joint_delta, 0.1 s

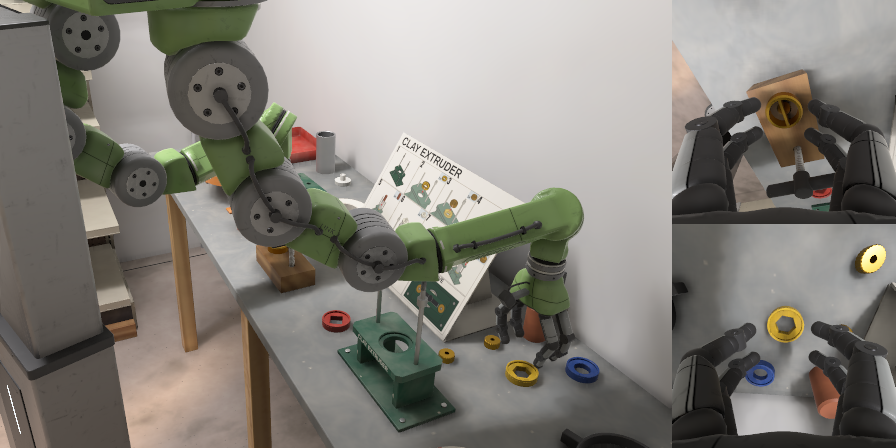R joints 27 21 23 57 136 125 29, 534 -429 70, 0 0 -100, 17 99 0, 58, tips 18 -37 147, 18 37 146, -18 37 146, -18 -37 146. L joints -6 -24 62 66 133 130 -76, 447 158 79, 0 0 -100, 82 -57 0, 49, tips 18 33 146, 18 -32 147, -18 -32 147, -18 32 147. Torso joints 752. Base. Camera -322 -838 756, 61 64 -46, 73 -68 2

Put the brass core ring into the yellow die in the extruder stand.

R500500500500500500500501t500500500i500501500m500501500r500499500 L499510465504525461526490t500495500i500505500m500505500r500495500 B500500500
